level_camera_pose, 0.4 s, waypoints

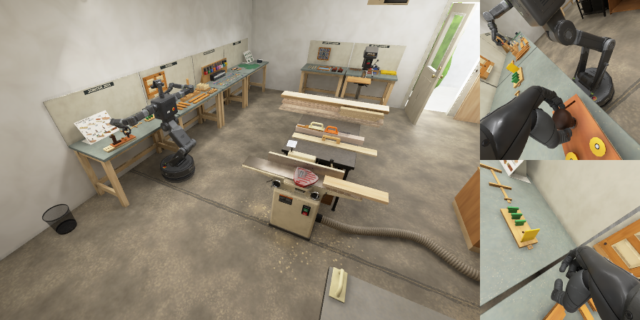R -1128 1223 3258, 0 100 -1, -100 0 -5, 6, tips 18 32 106, 18 62 108, 6 43 74, -10 40 66, -22 39 59. L -1417 1345 2390, 0 100 -1, -59 -1 -81, 41, tips 16 -17 124, 24 -71 125, 6 -75 125, -9 -41 57, -22 -41 51. Base. Camera 2289, -1 59 80, 100 1 0
R218806999500600499400500495006t500500500i500500500m500500500r500500500l500500500 L146836847500600499441499419041t500500500i500500500m500500500r500500500l500500500 B500500500

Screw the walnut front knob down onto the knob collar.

Rt500499500 L146836847500600500530500405039t501499500
